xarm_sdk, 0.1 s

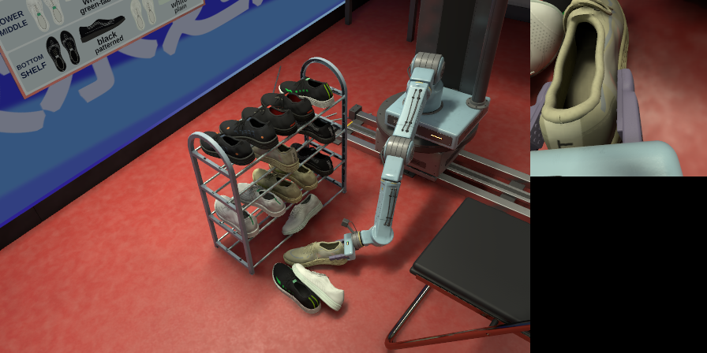R 735 9 71, 55 -77 -34, -81 -58 1, 57. Base. Camera 1738 748 1593, -51 -54 -67, -66 75 -10
arm.set_servo_cartesian([735.1, 9.3, 70.6, 178.8, -70.4, -53.1])
arm.set_gripper_position(677)
base.move(0.0, 0.0, 0.0)

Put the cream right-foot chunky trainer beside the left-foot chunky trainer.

arm.set_servo_cartesian([733.7, 11.5, 103.2, 179.4, -72.5, -53.7])
arm.set_gripper_position(572)
